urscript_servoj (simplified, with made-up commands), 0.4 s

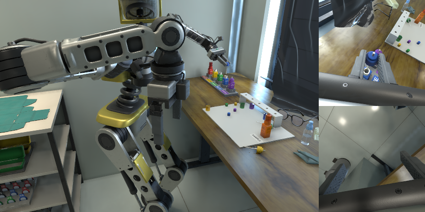R joints 33 101 -15 128 -71 99 -146, 282 -370 287, 0 0 -100, 0 100 0, 110. L joints 71 110 -107 70 -1 65 -112, 286 614 168, 75 -44 -50, -51 -86 0, 24. Torso joints 387. Base. Camera 451 -810 569, -36 82 -44, 92 38 -3
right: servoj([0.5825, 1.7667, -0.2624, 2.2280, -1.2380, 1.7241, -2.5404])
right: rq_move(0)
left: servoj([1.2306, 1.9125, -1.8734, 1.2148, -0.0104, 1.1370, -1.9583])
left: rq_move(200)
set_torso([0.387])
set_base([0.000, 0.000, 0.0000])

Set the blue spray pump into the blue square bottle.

right: servoj([0.5831, 1.7674, -0.2637, 2.2280, -1.2378, 1.7234, -2.5411])
left: servoj([1.2565, 1.8598, -1.9872, 1.1790, 0.0572, 1.1187, -2.0390])
left: rq_move(253)
set_base([0.000, 0.000, -0.0003])
